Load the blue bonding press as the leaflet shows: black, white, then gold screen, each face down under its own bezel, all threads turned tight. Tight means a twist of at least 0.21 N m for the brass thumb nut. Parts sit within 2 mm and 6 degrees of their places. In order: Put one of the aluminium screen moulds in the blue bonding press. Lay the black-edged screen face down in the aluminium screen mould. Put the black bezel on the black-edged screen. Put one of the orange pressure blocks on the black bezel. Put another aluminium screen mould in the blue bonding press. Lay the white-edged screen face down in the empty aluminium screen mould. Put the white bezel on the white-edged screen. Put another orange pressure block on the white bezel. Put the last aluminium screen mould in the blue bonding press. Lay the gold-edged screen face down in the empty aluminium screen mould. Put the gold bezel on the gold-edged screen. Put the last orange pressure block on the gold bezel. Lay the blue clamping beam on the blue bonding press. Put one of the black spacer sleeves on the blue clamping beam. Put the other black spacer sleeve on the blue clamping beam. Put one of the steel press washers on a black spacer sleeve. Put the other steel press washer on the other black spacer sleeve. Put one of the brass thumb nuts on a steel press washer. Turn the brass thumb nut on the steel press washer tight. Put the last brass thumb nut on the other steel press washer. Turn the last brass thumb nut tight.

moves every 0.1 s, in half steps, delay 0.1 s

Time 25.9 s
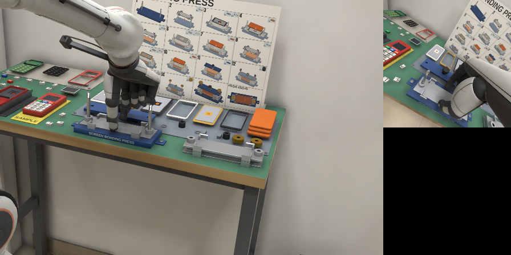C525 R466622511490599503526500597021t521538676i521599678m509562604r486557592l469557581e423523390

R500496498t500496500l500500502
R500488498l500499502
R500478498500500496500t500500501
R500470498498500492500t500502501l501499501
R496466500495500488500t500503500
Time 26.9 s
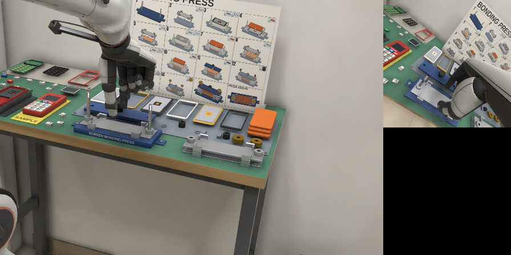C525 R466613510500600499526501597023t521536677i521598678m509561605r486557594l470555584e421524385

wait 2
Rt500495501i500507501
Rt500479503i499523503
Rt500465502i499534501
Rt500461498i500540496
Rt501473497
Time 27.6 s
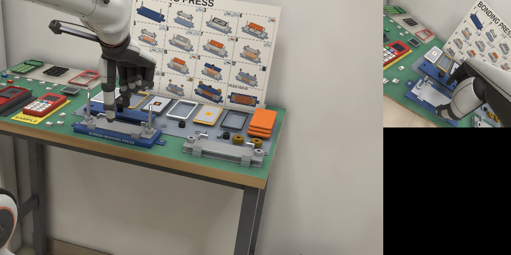C525 R466613510500600499526501597045t521522679i521615681m509561606r486557594l470555584e421523386

Rt500483497i501514497
Rt500492498
hold
R500496500t500503501i500498501
R502488506500506500500t500509501i500494501
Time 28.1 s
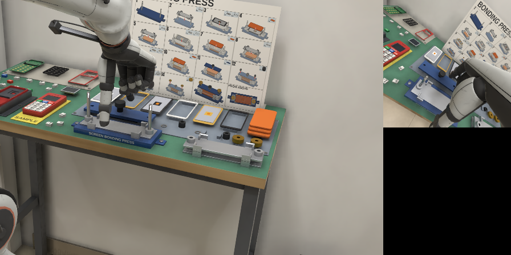C525 R466613510500600499526501597098t521485675i521647677m509561606r486557594l470555584e421523386

R507480512500514500500t500514501i500488501
R511482521500524500500t500512500i500488500
R516486531500532500500t500511500i500488500
R518492535500534500500t500512500i500488500
R518496535500534498500t500513500i500487500
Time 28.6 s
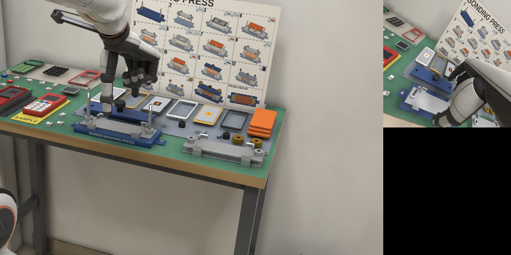C525 R468610515499600499542501591074t522501677i522631678m509561606r486557594l470555584e423523389

R516498535502534498500t500511500i500488500
R518498535502536498500t500510500i500488495
R518500535502536500500t500509496i500488488
R518500537502536498500t500509490i500494491
R518500535500536498500t500509484i500496491
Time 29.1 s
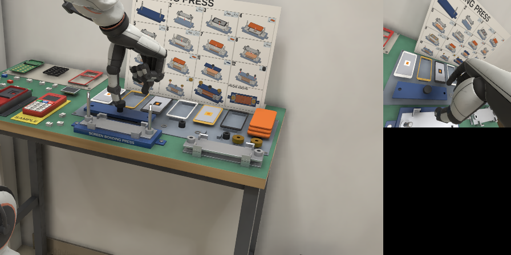C525 R473609525499600500569500572044t522520676i522609672m509561606r486557594l470555584e426523399

R516498535500534498500t501506494i500499501
R518500535500534500500t502505500i503486491
R518500535502534500500t502508492i502492492
R518502535500536498500t502502491i500501493
R516502535500536498500t498497496i498509502
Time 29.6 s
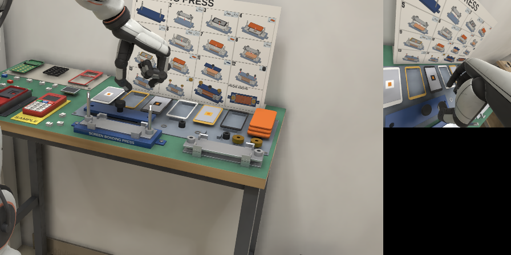C525 R478609534499600501588500548028t523530666i523597662m509561606r486557594l470555584e429526415

R516504535500534500500
R516506535500534500500
R518510533500534500500
R516512533500534500500
R516514531502534500500
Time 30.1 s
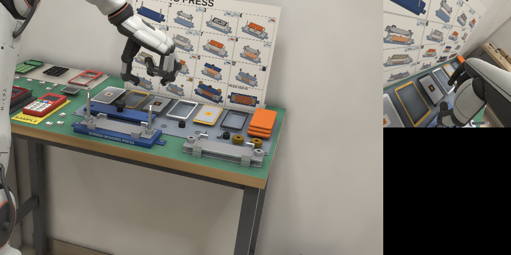C525 R483611545500600501599500513032t522529660i522604661m509561606r486557594l470555584e432533433

R513520529502534500500
R513528523500534500500
R511534521500534500500
R509540516500526500500
R504542508500516500500
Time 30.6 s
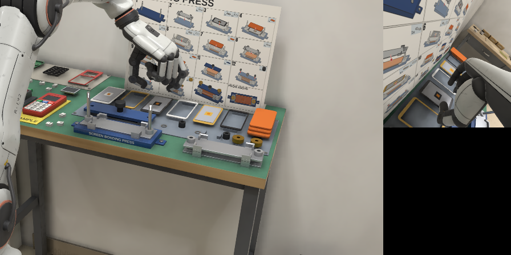C525 R487618553500600502598500480032t522530660i522604661m509561606r486557594l470555584e435544451

R502528502500508500500
R500510500
R500500498
hold
hold
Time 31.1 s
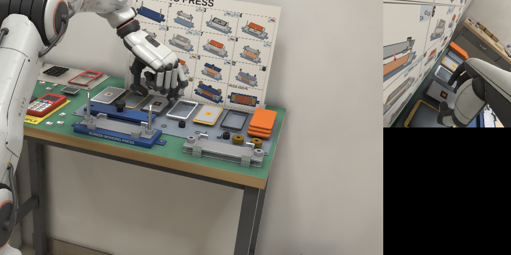C525 R487624554501600502596500472032t522530660i522604661m509561606r486557594l470555584e435549455

hold
hold
hold
R502498498
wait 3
R502508496500500498500
R502516496498500498500
R500522496
R500520498
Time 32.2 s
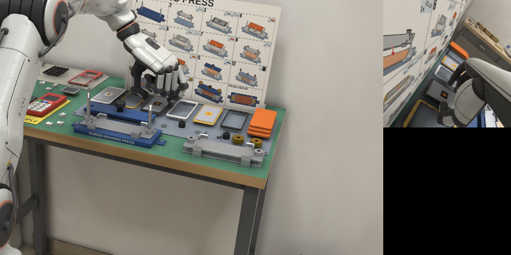C525 R488626553501600501596499472032t522530660i522604661m509561606r486557594l470555584e435549455

R500514498
R502506500
R502502498
hold
Ri500499500
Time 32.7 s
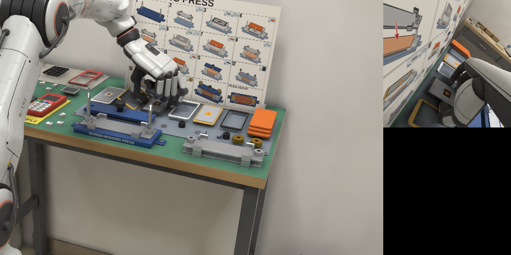C525 R488630554502600501596499472032t522529660i522604661m509561606r486557594l470555584e436549456

Rt501500499
Rt500502499i500498500
Rt501505499i501495499m500500497r500501498l500500498
Rt500505499m500500496r500501496l500501497
Rm500500496l501501497
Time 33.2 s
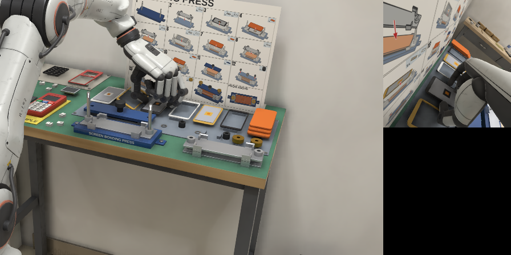C525 R488630553502600501596499472031t522530659i522603661m509561605r486557593l470555584e436549456

Ri500497499m500500496r500501497l501501497
Rr500500497
R500498498
hold
hold
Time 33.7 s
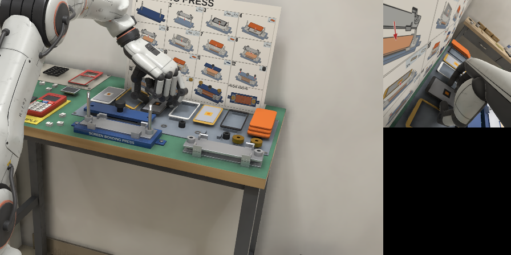C525 R488630553502600501596499472029t522531659i523602660m509562599r486558588l470557580e436549456

Rm500501499r500501499l500500499
R500498498t501502499
Rm500500499
Ri500498499m500500499
Rt500502499r500500499
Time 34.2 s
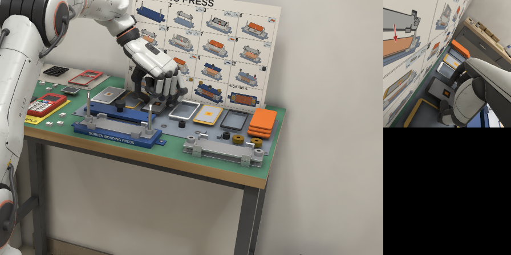C525 R488629553502600501596499472027t523533658i523601660m509562598r486558587l469557579e436549456

Ri500498499m500500498l501500499
Rt500503499i500497499m500500497r500501497l501501498
Rt501504499i501496498m500501496l500501497
Rm500501496r499501497l500501497
Rt501505498i501495498m500501497r499501497l500501497
Rm500500497r500501497
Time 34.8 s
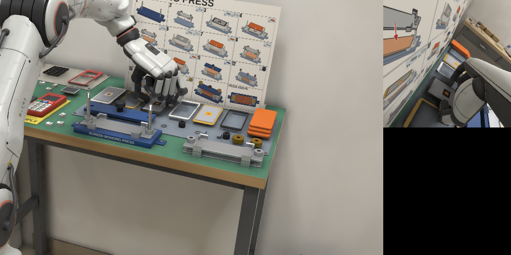C525 R488629553501600501596499472027t523533657i523600659m509563593r486559583l469558575e435549456

R500496498
R500492498m500500498r500502498l500501499
R500482498
R500474496500496500500
R498462492500484500500
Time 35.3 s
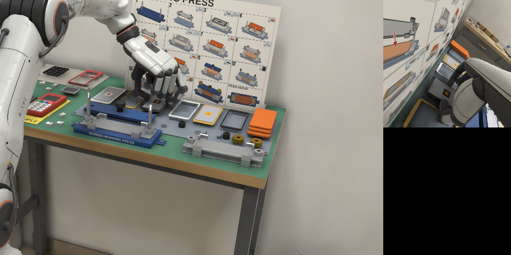C525 R487627553502600501596499472027t523533657i523600659m509563590r486561580l469560573e435549456

R495456486500474500500
R493458476500468500500
R489468471500464500500
R484474465500462500500
R484480463500464500500
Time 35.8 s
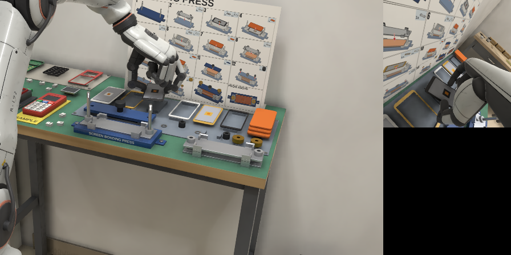C525 R485618548501600500600499500027t523533657i523600659m509563590r486561580l469560573e433539444

R484486459500464500500
R482490459500464500500
R482492457500466500500
R482494457500466500500
R484496459500464502500
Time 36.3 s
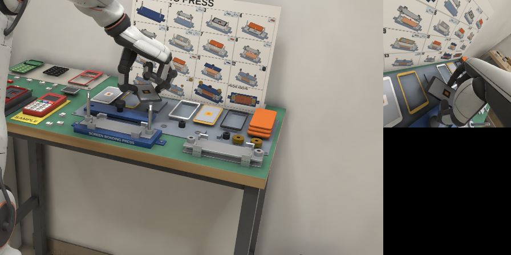C525 R480615538502600500594499534027t523533657i523600659m509563590r486561580l469560573e431529424

R484496459500464502500
R482496459500464500500
R482496459500464500500
R484498457500464502500
R484498457500464502500
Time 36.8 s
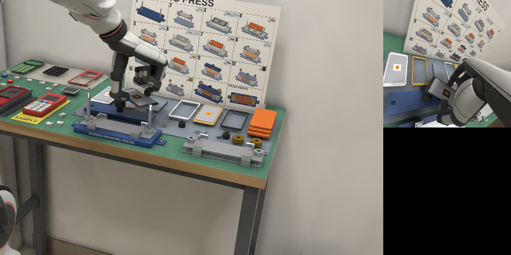C525 R475615527502600500576499564027t523533657i523600659m509563589r486561580l469560573e428524406

R482500459498464502500
R482500459498464502500
R482502459498464502500
R482504459500464502500
R484512461500464502500
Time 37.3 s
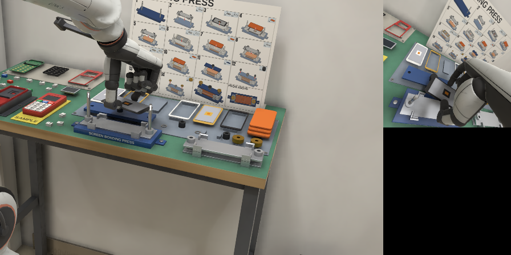C525 R470616517501600499553500585027t523533657i523600659m509563589r486561580l469560573e424523392

R486520463498466502500
R489530473498474502500
R491534484500486502500
R498524492500494502500
R500510496
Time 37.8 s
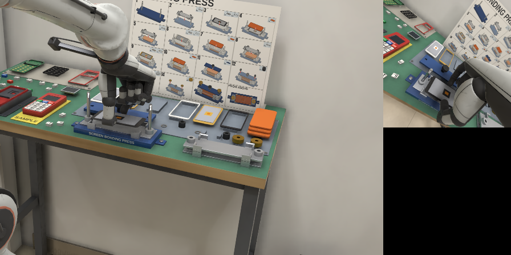C525 R466623509501600499528501596027t523533657i523600659m509563589r486561580l469560573e422523387

hold
R500500500
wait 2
R500500500
R502502500502500502500
R502504500
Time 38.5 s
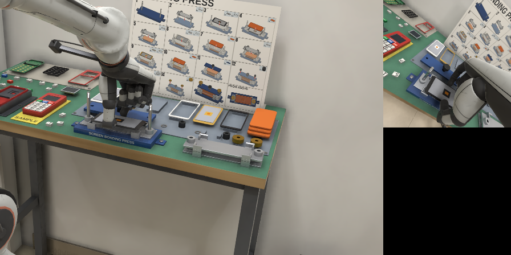C525 R467623509501600499528501596027t523533657i523600659m509563589r486561580l469560573e422523387

hold
R500504498
R500506498
R500508500
R500508500
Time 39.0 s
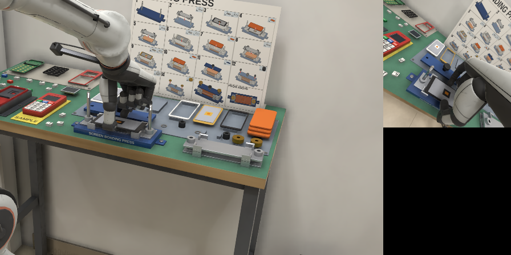C525 R467625509500600500528500596027t523533657i523600659m509563589r486561580l469560573e422523388

R500508498
R502506498
R502504500
R500504500
hold
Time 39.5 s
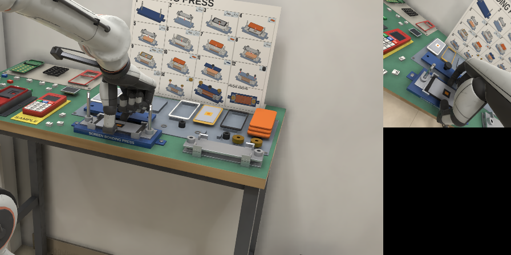C525 R467627509500600500528500596027t523533657i523600659m509563589r486561580l469560573e423523389

hold
Rt500504499i500496499m500500501r500499500l501499500
Rt499501501i500499501m500499506r500497504l501499502
Rt500497504i499503504m500499508r500495507l501498506
Rt500496503i499505504m500498512r500498507l501498507
R500504498500498500500t500495503i499506503m499499510r500499505
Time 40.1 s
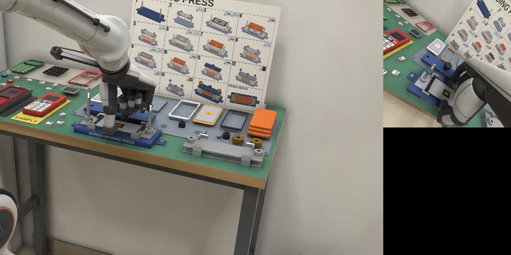C525 R467627509500600500528500596028t523532659i523601661m509562597r486557586l469558577e423523389

Rt499496502i499504502r500500503
R500498498t498497502m500501503r500500503l500500502
R500488498t498499501r500500503l500500502
R502472500r500500503l500500502
R502454500t500501500i500500499r500500503l500500502
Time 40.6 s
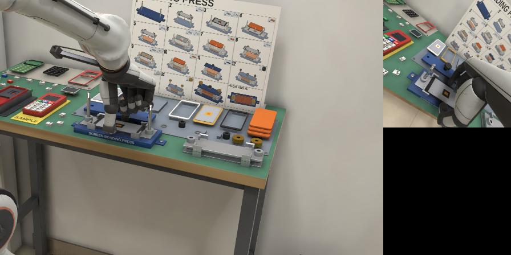C525 R467626509500600500527500596036t521527662i522606664m509562605r486557591l469557582e422523388

R500448500498500500500t501500500i500499499l500499502
R500452500t501500500l501499501
R500468500498500498500i500499500l501499501
R500484498
hold
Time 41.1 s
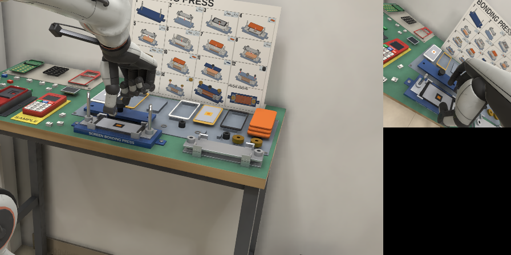C525 R467615509500600499527501596035t522528662i522606663m509562606r486557594l470556584e421524385

hold
hold
hold
R500500500
R500500502
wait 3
Rt500499501i500502502
Rt501493506i498511509
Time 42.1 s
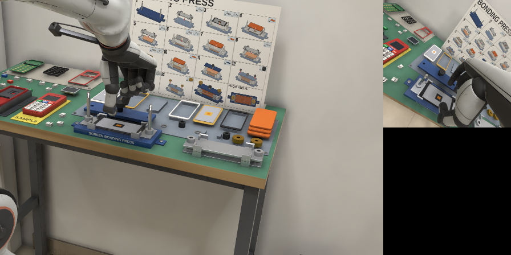C525 R467614510501600499527501596034t522528662i522605663m509562606r486557594l470555585e421524385

Rt504478514i499527514
Rt500467513i500531511
Rt493472507i502524504
Rt499481500
Rt500490498i500507498
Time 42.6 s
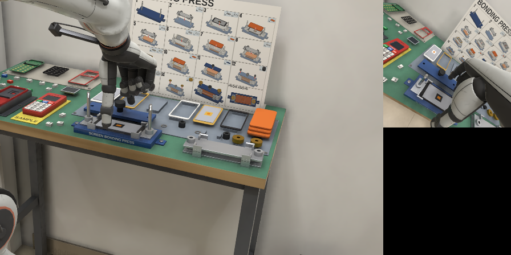C525 R467614510501600499527501596089t519492677i521643678m509562606r486557594l470555585e421524385

hold
Ri500504499
hold
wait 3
R504486500500504500500t500510502i500489502
R510472501500508500500t500515502i500484502
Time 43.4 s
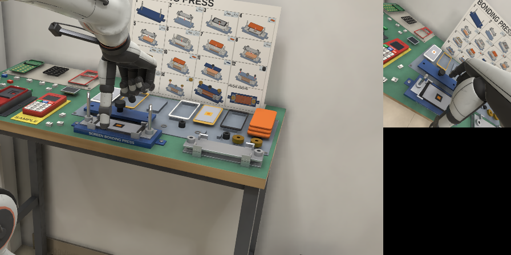C525 R467614510501600499527501596099t521485675i522649676m509562606r486557594l470555585e421524385

R526464509500518500500t500515501i500484501
R545468516500528500500t500510500i500489500
R555478521500532500500t500509500i500489500
R561488523500536500500t500511500i500488500
R563496525500538500500t500510500i500489500
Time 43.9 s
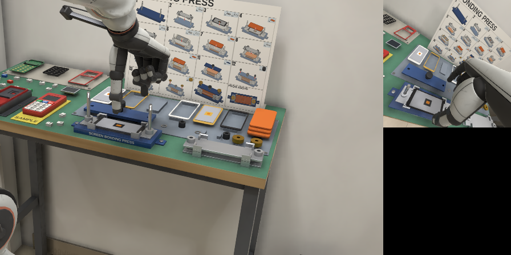C525 R474607512500600499542501591071t521503677i522628678m509562606r486557594l470555585e422523388

R563500525500536498500t500509500i500489500
R563500523500536498500t500509500i500488500
R563498523500538498500t500509500i500488500
R563500523500538496500t500509500i500488500
R563500523500538496500t500510500i500495500
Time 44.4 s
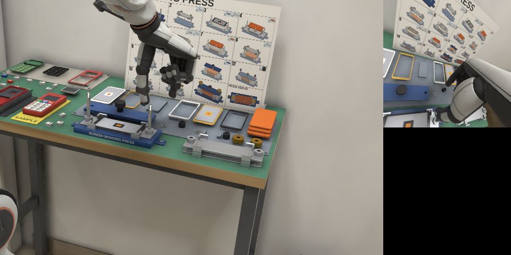C525 R492606519498600499573502568043t521520677i522606678m509562606r486557594l470555585e428523401

R563500523500538498500t500510500i500496500
R563500523500536498500t500501499i500496499
R563500523500536498500t501509498i501487498m500500497r500501497l500500498
R563500523500536496500t500504500i500499500m499500500r499500500l500500501
R561500523500538498500t500509499i500495499m500500499r500500499l500500499
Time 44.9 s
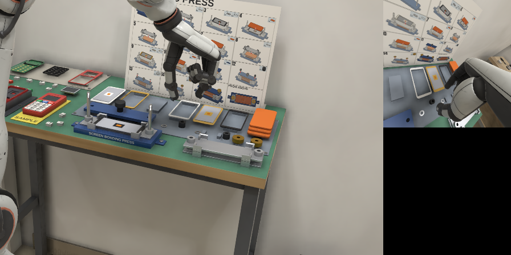C525 R508607525499600499591502542029t521529677i522598678m509562605r486557594l470555584e436527416

R563500525500538498500t499500501i499506501m500500502r500500501l500500501
R563502523500536498500
R563504523500536498500r500500501
R561508523500536498500t500499500
R559516521500536498500
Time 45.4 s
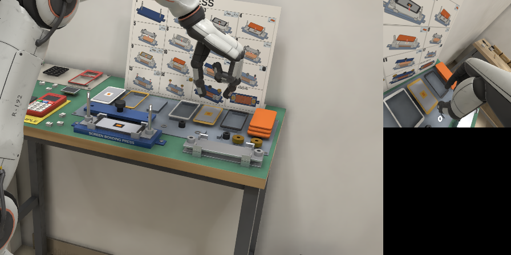C525 R527607532499600500600501505024t521535677i522598678m509562606r486557593l469555584e446535433

R555528521500536498500
R551540519500534498500
R535550512500524498500
R518550505500514500500
R506530502
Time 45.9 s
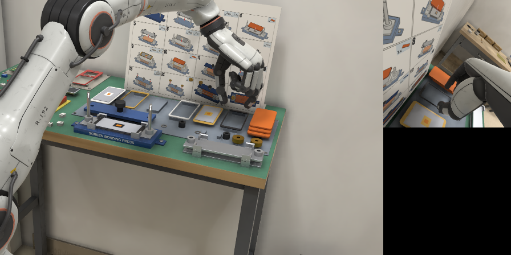C525 R540616537500600500596500474025t521534677i522598678m509562606r486557594l469555585e456551450

R502510500
R498500498
hold
hold
hold
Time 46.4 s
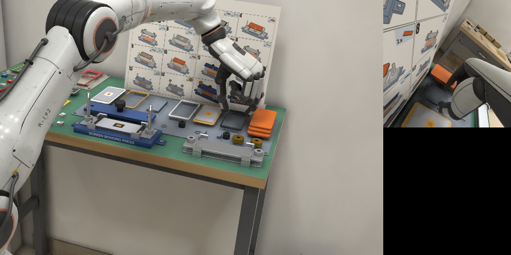C525 R541620537499600500596501472025t521534677i522598678m509562606r486557594l469555585e457552451

hold
hold
R500496498
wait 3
R498506498500500498500
R498514498
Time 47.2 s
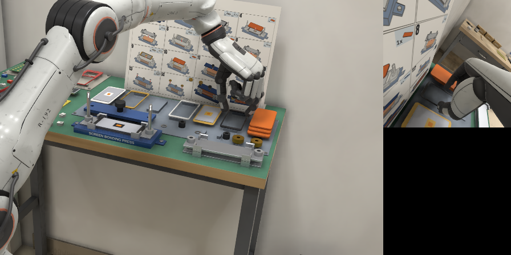C525 R541620538500600500596500472025t521534677i522598678m509562606r486557594l469555585e457552451

R498518498
R500516498
R500510498
R500504498
R498502498
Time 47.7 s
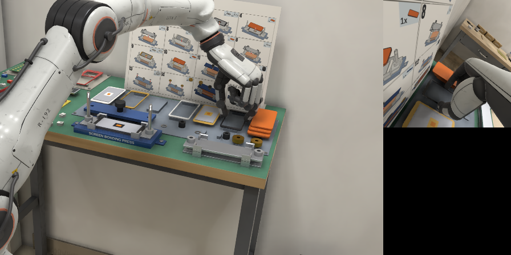C525 R541624537500600500596500472025t521534677i522598678m509562606r486557594l469555585e457552451

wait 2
R500502498i499501500
Rt500503500i499497500
Rt500505500i500495500
Ri500494500
Rt500505500i500493500
Rt500506500i500493500
Rt500505500i500493500
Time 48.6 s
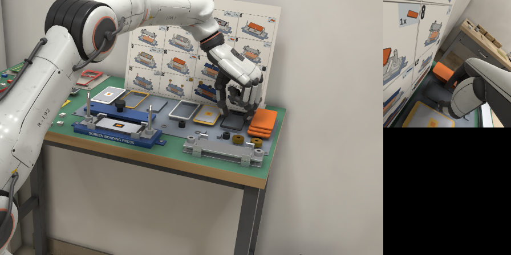C525 R541624537501600500596500472019t521538677i521595679m509562606r486557594l469555585e457552451

R498506498500500500500t500502499i500495499
R498506498t501507498i502491497m500500498r500500498l501500498
Rt501512497i502487496m500499495r500500496l501501496
Rt501514497i502485496r500500496
Rm500500495r500500496l501501496
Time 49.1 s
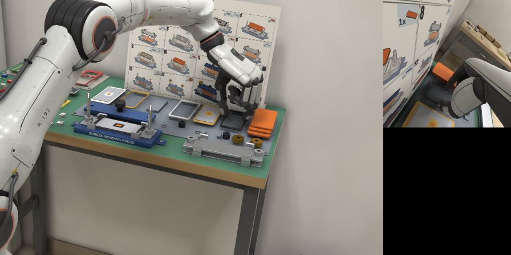C525 R541624537501600500596499472018t521538677i522593679m509562603r486557592l470556583e457552451

Rm500500495r500500496l501501497
Rr500500496l501501497
Rm500500496r500501496l500501497
Rm500500496r500501496l500501497
hold
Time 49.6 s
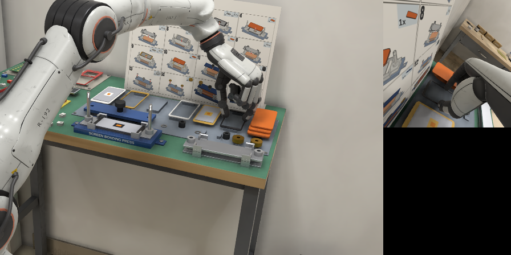C525 R541624537501600500596499472018t521538677i521592679m509562596r486557585l470557577e457552451

R498504498m500500496r499501496l500501497
R498502498
R498500498m500501497r499502498l500501498
R498496498
R498486498m500502498r500502499
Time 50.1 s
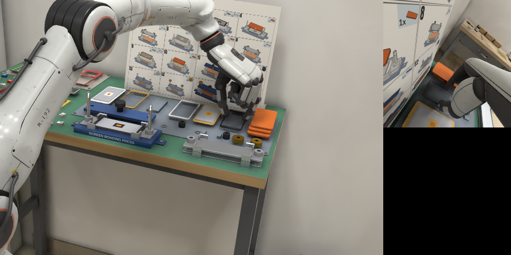C525 R541624537501600500596499472018t521538677i521592679m510562591r486559581l469559573e457552451

R498474498500498500500
R496456496500492500500
R492444494500486500500
R484436491502476500500
R473434489502468500500
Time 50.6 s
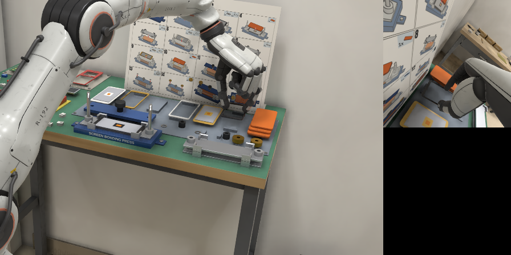C525 R540616537501600500597499477019t521538677i521592679m510564589r486560580l469559573e455549449

R463436484500466500500
R453446480500464502500
R445454477502464502500
R441462473502464502500
R437470473502464502500
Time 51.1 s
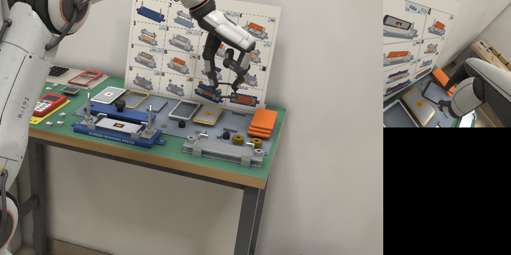C525 R530601533500600501600500509019t521538677i521592679m510564589r486560580l469559573e447536433

R435476473502464502500
R432482471502464502500
R432486471500464502500
R430490471500464502500
R430494471502464502500
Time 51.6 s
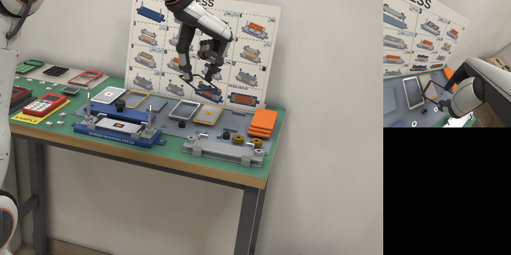C525 R512595527499600501590501543019t521538677i521592679m510564589r486560580l469559573e436526415

R430496471502466502500
R430498471500464504500
R432498471500464504500
R432500471500464504500
R432502471500464502500
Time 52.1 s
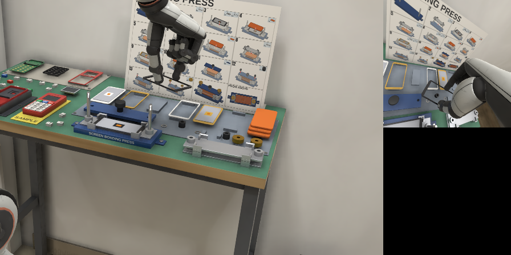C525 R493594520498600501571501571019t521538677i521592679m510564589r486560580l469559573e427523399

R433504473500464502500
R433510473500464504500
R435520475500464504500
R441540477500466504500
R451556480500470504500
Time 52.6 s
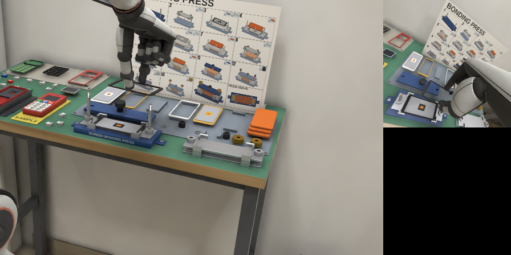C525 R474597513498600501543500590019t521538677i521592679m510564589r486560580l469559573e421523387

R469570488500480504500
R488572495500492504500
R498562498
R500546500
R500526500
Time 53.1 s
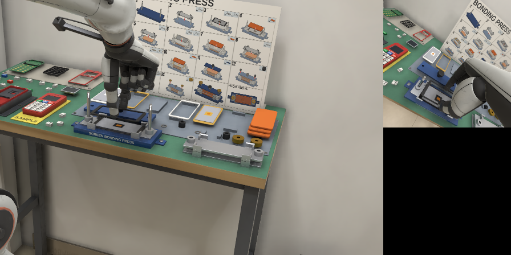C525 R467614510496600500528501596019t521538677i521592679m510564589r486560580l469559573e421523386

R500510498
hold
hold
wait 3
R502500500
hold
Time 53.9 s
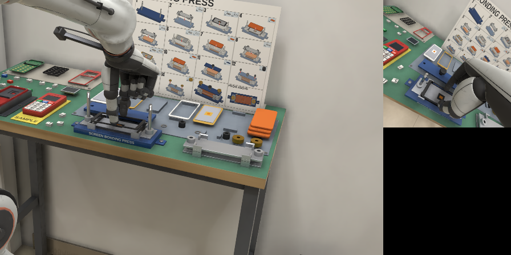C525 R467617510495600500529501596019t521538677i521592679m510564589r486560580l469559573e421523387

hold
hold
R500500500500500502500
R502502500502500504500
R502504500
